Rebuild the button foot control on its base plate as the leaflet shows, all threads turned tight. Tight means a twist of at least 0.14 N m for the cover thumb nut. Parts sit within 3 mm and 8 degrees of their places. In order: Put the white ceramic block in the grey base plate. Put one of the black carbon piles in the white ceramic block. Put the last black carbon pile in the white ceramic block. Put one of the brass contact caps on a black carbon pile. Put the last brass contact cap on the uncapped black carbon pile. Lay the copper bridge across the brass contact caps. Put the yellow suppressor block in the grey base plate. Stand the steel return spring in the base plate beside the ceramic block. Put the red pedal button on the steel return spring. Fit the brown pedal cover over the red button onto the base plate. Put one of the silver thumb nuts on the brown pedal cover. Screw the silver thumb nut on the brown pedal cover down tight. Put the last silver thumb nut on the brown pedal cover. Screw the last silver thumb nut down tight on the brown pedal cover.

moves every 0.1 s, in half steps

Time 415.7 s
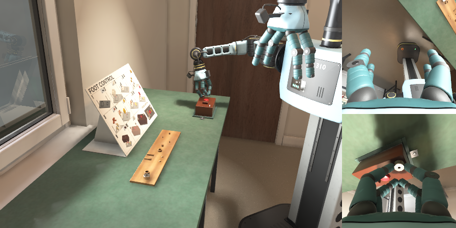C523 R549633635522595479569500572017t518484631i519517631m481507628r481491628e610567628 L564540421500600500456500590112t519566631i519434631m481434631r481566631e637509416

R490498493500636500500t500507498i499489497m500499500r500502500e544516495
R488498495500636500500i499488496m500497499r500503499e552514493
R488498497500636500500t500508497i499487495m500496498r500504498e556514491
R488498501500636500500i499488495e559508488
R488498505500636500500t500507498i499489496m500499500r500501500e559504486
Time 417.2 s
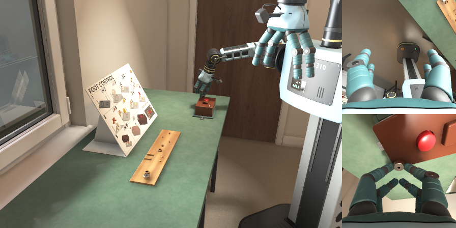C523 R543633640477595520435500424017t519484631i519517631m481507628r481492629e631565624 L564540421500600500456500590112t519566631i519434631m481434631r481566631e636510416

R508498506500582500500t500499500i500501500m500501500r500498500e476510507
R506498502500548500500t500497500i500504500m500504500r500495500e482508505
R504496500500518500500t500495500i500506500m500506501r500494501
R502494498500488500500t500494500i500507500m500511502r500490502
R498488496500460500500t500497500i500503500m500511502r500491502
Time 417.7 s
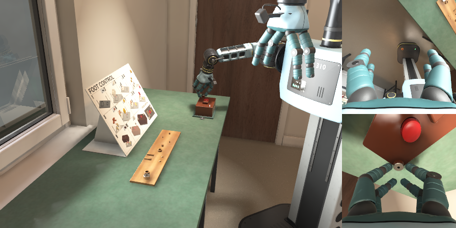C523 R544633641485595527413500450027t519478631i519522631m481512629r481486629e628566625 L564540421500600500456500590112t519566631i519434631m481434631r481566631e636509416

R496486494500422500500m500509502r500492502
R495486490500392500500m500506501e531490490
R495488486500372502500m500504501r500497501e529500488 Le500500500
R497492486500366502500e521510491
R499496486500364502500e506512498 Le502494498
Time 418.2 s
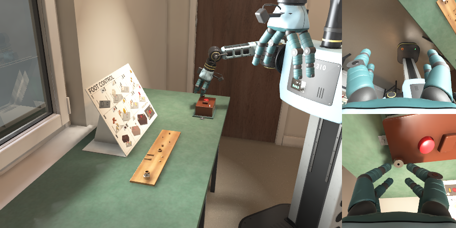C523 R543630638471595508472500404030t519477631i519523631m481522631r481478631e633565623 L564540421500600500456500590112t519566631i519434631m481434631r481566631e636509416

R501500484500362500500r500499500e492518502
R503498484500362500500e478520507
R507496486500362500500e465514512
R511498487500364502500e459512513
R513498489500364502500e449506515
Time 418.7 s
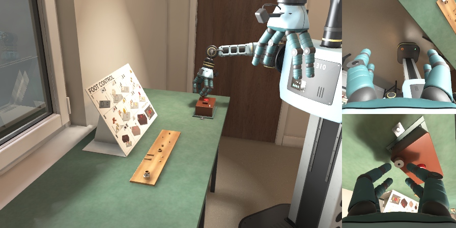C523 R543630635478595479569500427030t519477631i519523631m481522631r481478631e628568624 L564540421500600500456500590112t519566631i519434631m481434631r481566631e636509416

R515498491500364500500e441502516
R516498493500362500500e441498514
R516498497500362500500e439496512
R516498499500364500500e442490510
R516498503500364500500e446486507
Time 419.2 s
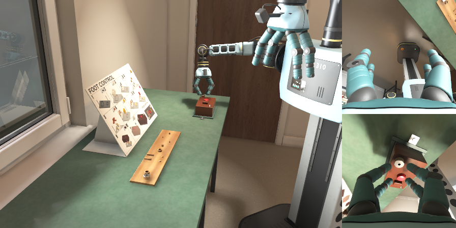C523 R547630634507595470598500522030t519477631i519523631m481522631r481478631e616568627 L564540421500600500456500590112t519566631i519434631m481434631r481566631e636509416

R516498507500364500500e456482505
R515498509500364500500e464486502
R511498511500364500500e472486502 Le498500500
R507498514500364500500e480486501
R507500514500364500500e494488500
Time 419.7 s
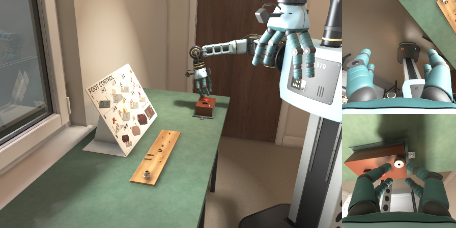C523 R550630636529595490531500595030t519477631i519523631m481522631r481478631e608565628 L564540421500600500456500590112t519566631i519434631m481434631r481566631e637509416

R503498514500364500500e502484502
R499498514500364500500e512484501
R497498514500364500500e518482499
R493498512500364500500e528482498
R491504509500364500500e540486498
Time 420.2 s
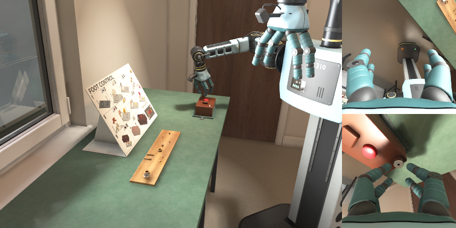C523 R549630640523595520434500575030t519477631i519523631m481522631r481478631e611561628 L564540421500600500456500590112t519566631i519434631m481434631r481566631e636509416

R490508507500368500500e544486495
R492512504500390500500e540490496
R494510502500420500500t500505500i500496500m500495500r500505500 Le498504502
R496506500500456500500e512496497
Rt500505500i500496500r500505500
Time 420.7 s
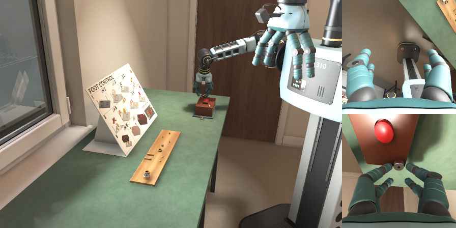C523 R547633641503595531400500510024t519480631i519521631m481519631r481480631e619560627 L564540421500600500456500590112t519566631i519434631m481434631r481566631e636509416

Rt500504500i500496500m500496500r500505500
Rt499500500i500496500m500497500r500503500
Rt500502499i500498499m500497499r500503499
Rt500507498i500492497m500492497r500508497
Rt500512496i500485494m500485494r500515494
